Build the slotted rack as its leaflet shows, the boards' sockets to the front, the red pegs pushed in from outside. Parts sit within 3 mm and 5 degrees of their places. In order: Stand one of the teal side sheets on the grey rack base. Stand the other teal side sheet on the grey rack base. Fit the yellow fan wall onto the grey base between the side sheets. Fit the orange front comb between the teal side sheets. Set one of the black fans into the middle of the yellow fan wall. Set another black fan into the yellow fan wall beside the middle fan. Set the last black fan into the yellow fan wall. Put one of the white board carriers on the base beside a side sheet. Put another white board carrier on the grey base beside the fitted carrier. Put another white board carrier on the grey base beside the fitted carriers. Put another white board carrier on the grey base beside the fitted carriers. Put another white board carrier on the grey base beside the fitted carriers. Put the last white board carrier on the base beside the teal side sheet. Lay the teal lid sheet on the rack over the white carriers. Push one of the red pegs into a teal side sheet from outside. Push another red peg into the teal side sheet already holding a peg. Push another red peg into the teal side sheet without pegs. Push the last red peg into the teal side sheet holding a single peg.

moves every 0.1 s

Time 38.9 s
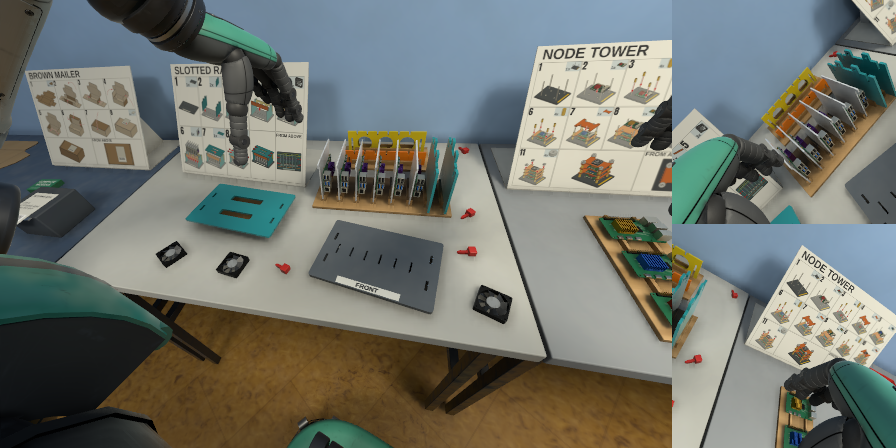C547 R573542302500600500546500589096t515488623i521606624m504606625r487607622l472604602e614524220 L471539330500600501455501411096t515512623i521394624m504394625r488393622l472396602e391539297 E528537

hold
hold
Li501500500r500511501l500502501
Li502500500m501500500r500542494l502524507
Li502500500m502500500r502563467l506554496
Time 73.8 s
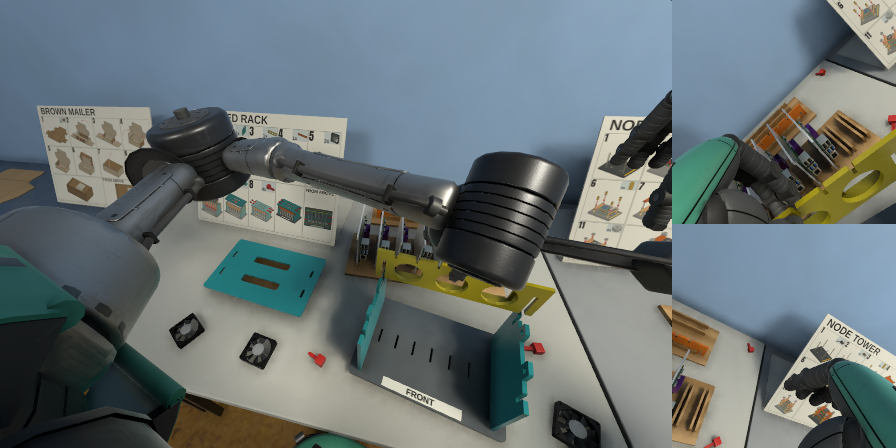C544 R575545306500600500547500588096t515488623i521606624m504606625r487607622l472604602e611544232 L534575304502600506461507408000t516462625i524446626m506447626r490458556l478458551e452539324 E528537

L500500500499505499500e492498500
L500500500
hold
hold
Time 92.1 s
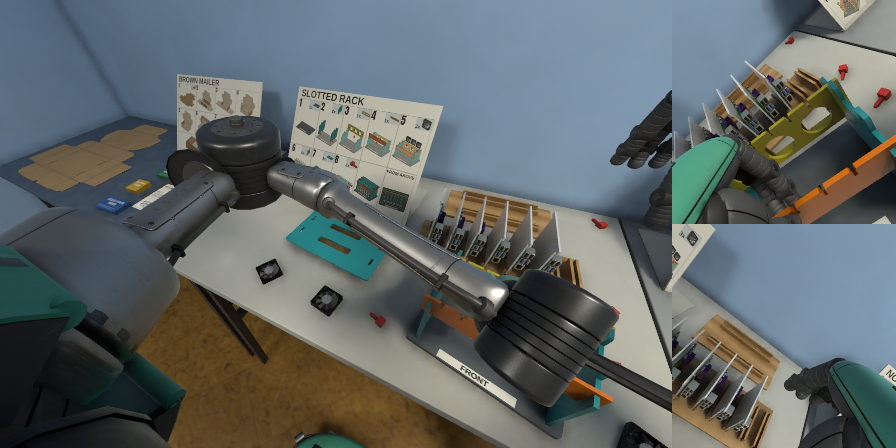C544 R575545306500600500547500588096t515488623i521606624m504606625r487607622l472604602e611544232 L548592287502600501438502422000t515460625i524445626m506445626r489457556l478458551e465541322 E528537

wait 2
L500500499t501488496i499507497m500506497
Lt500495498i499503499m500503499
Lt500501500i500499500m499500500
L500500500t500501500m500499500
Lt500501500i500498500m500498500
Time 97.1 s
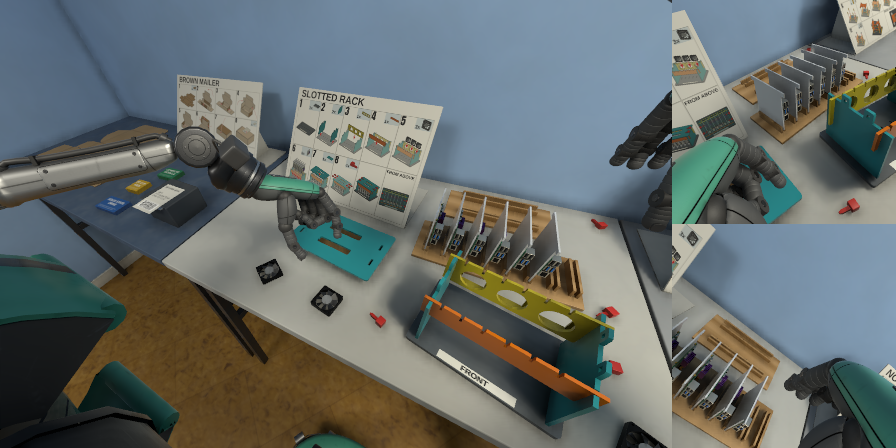C544 R575545306500600500547500588096t515488623i521606624m504606625r487607622l472604602e611544232 L482581325528587460421497439038t515490624i515417625m506457574r490460566l479461560e380533281 E528537

L450540531492505493500
L451542529492506494500
L453541528492506494500
L456538526493505494500
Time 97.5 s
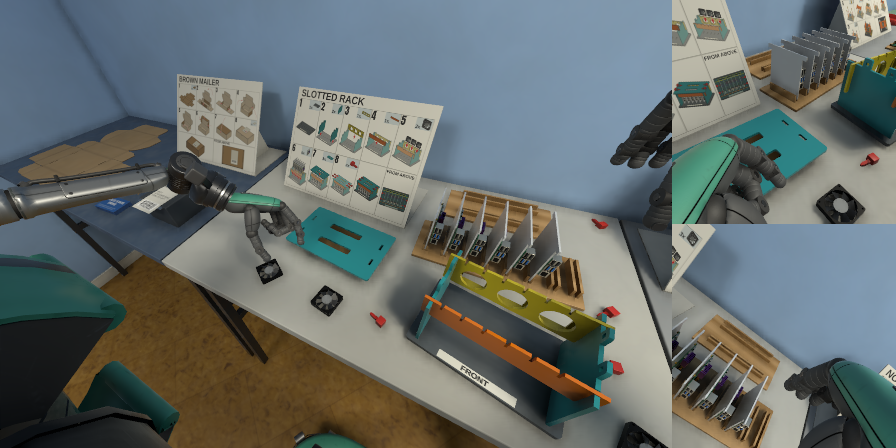C544 R575545306500600500547500588096t515488623i521606624m504606625r487607622l472604602e611544232 L462598336533578448417498445039t515490624i515417625m506457574r490460566l478461560e381535283 E528537

L463532523495504495500
L471526518496503496500
L479518513497502498500
L487511508498501499500
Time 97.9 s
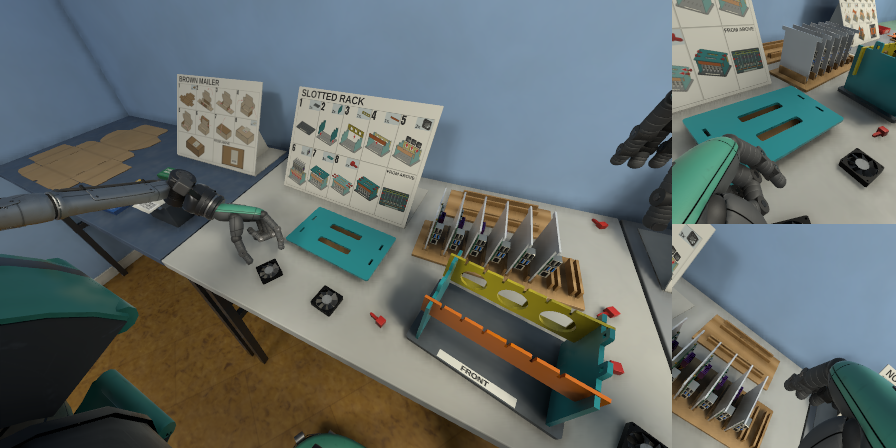C544 R575545306500600500547500588096t515488623i521606624m504606625r487607622l472604602e611544232 L449609344536572441414500449039t515490624i515417625m506457574r490460566l478461560e386539291 E528537

L494505503
hold
hold
hold
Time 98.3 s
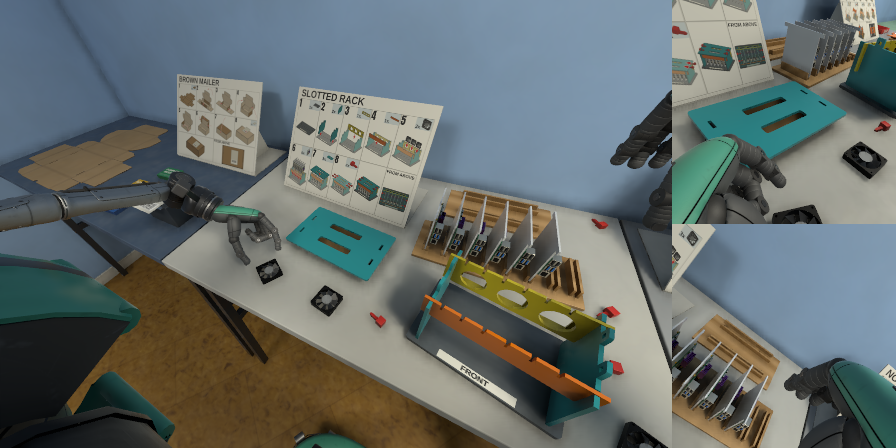C544 R575545306500600500547500588096t515488623i521606624m504606625r487607622l472604602e611544232 L447610344536572440414500449039t515490624i515417625m506457574r490460566l478461560e387540292 E528537

L499507501
L498515501501501499500
L498520500
L499519500501500499500
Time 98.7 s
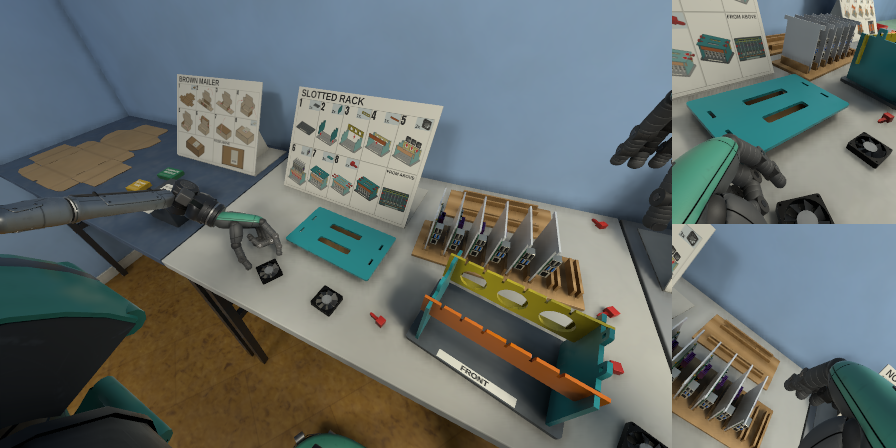C544 R575545306500600500547500588096t515488623i521606624m504606625r487607622l472604602e611544232 L447616345536572440414501450039t515490624i515417625m506457574r490460566l478461560e388541294 E528537

L499516500
L499513500
L500508500
L500505499
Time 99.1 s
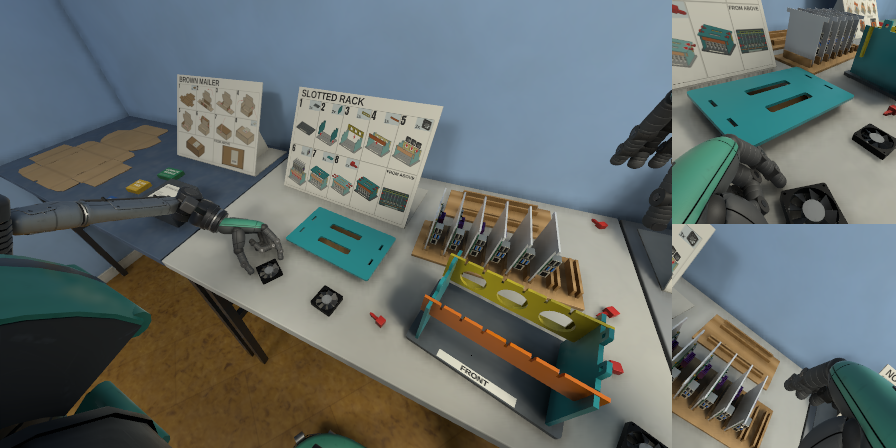C544 R575545306500600500547500588096t515488623i521606624m504606625r487607622l472604602e611544232 L446620345536572441414502449039t518491624i516417625m506457574r490460566l478461560e390543296 E528537

Lt496499500
hold
Lt495499500i499499500
Lt494499500
Lt495497500i499503500
Lt496495500i499505500
Lt497495500
Li500505500
Li500505500
hold
Lt497501500i500505500
Li499505500
hold
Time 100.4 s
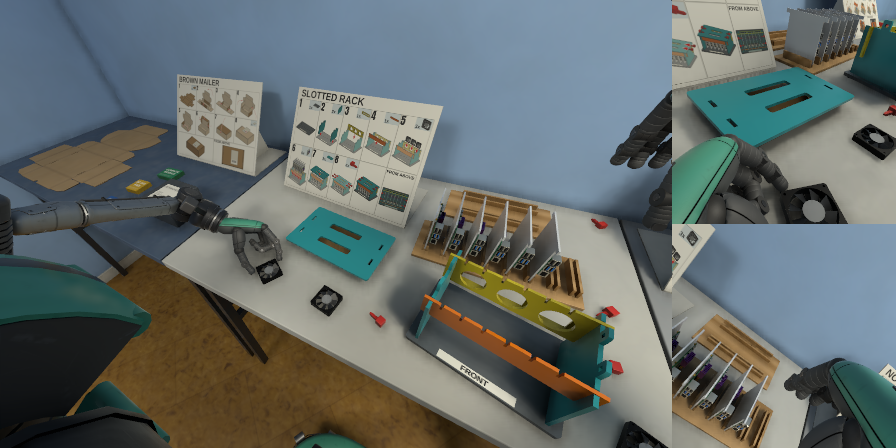C544 R575545306500600500547500588096t515488623i521606624m504606625r487607622l472604602e611544232 L447620345537572441414502449036t518490625i516421626m506457574r490460566l478461560e390543296 E528537

Li499505500
hold
Li500505500
Li500506500
hold
Li499506500
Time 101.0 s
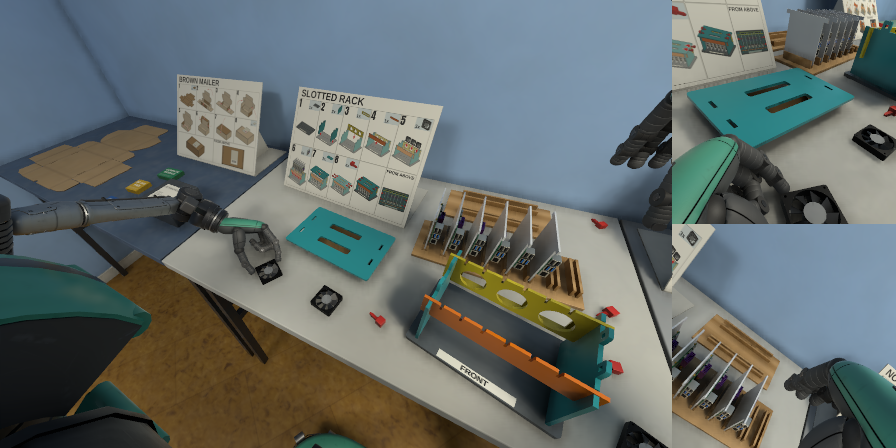C544 R575545306500600500547500588096t515488623i521606624m504606625r487607622l472604602e611544232 L447620345537572441414503449035t518490625i516425626m506457574r490460566l478461560e390543296 E528537

Li499507500
Li499507499
Li499509499
Li499509499
Lt497493499i500509498m500500499r500500499l500500499
L498505498t498486499i501514497m500500497r500500497l501500497
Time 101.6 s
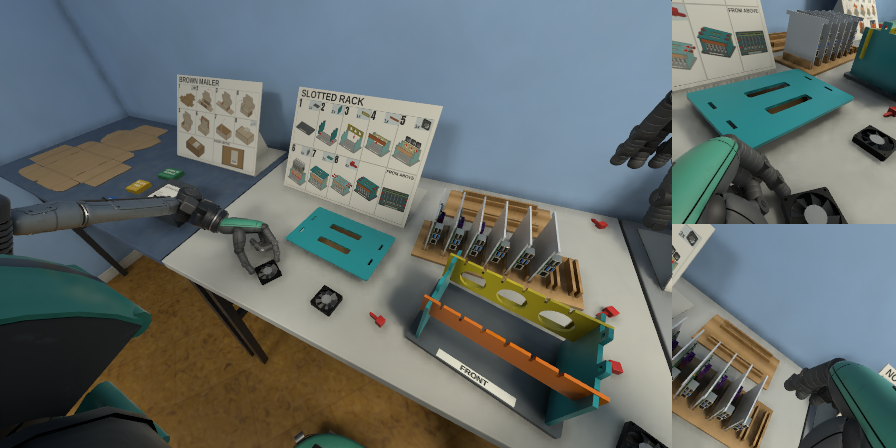C544 R575545306500600500547500588096t515488623i521606624m504606625r487607622l472604602e611544232 L447620345537572441414503449033t518490624i516429626m506457574r490460566l478461559e390543296 E528537

Lt499479498i502519495
Lm500500497r500500497l501499497
Li502519495m500500497r500500497
Lm500500497r500500497l500500498
